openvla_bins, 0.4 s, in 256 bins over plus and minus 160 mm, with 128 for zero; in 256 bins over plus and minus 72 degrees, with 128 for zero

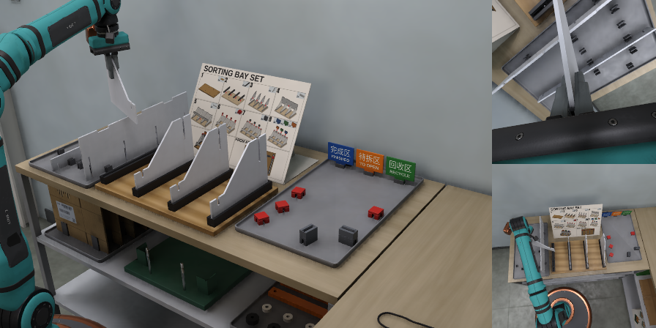R -407 -277 1852, 4 90 44, -87 25 -43, 5. Base. Camera 827, -5 -90 -44

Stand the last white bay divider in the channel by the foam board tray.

164 158 101 131 184 156 0 128 128 128
